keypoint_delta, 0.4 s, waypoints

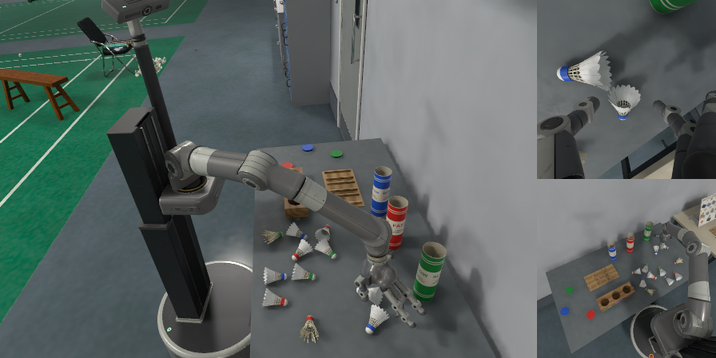R 270 1060 706, 8 97 -22, 71 -21 -67, 91, tips 0 -58 176, 30 125 157, 0 56 178, -30 122 160. Base. Camera 1133, -6 59 80, 100 9 0

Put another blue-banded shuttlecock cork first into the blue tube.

R502531498525493479475508525t500518500i500499500m500480500r500504496 B500500500
